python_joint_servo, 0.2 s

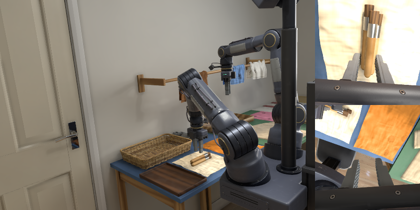R joints -62 21 -74 88 1 83 -35, 423 -261 363, -1 0 -100, 43 -90 -1, 28. L joints -25 62 8 80 -31 53 -41, 487 -59 72, -1 0 -100, -100 3 1, 27. Torso joints 523. Base. Camera -471 996 631, 75 -63 -20, -65 -75 -9
right.servo_j([-1.090, 0.374, -1.294, 1.529, 0.016, 1.449, -0.616])
right.gripper.move(0.028)
left.servo_j([-0.438, 1.089, 0.132, 1.390, -0.536, 0.925, -0.709])
left.gripper.move(0.027)
torso.move(0.523)
base.move(0.000, 0.000, 0.000)

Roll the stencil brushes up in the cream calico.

right.servo_j([-0.982, 0.422, -1.190, 1.581, 0.050, 1.333, -0.752])
left.servo_j([-0.419, 1.088, 0.132, 1.375, -0.536, 0.935, -0.733])
